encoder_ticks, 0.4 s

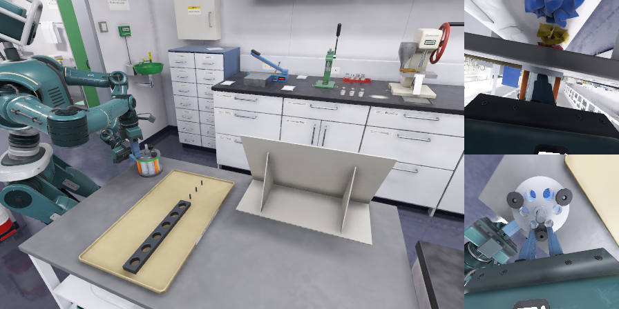R joints 85 58 -94 124 -96 85 -129, 366 -218 101, 0 -1 -100, 26 -97 0, 22. L joints 82 -3 -133 103 -19 -54 -59, 376 -175 25, 53 -75 -39, 82 57 1, 0. Torso joints 378. Base. Camera 388 -1202 592, 33 81 -49, 92 -38 -2
3016,2713,984,3460,952,3020,583,22,2982,2010,537,3218,1837,1431,1379,0,378,0,0,2048

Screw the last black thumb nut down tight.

3003,2713,996,3456,948,3022,1136,12,2978,2004,530,3206,1853,1447,1378,0,378,0,0,2048
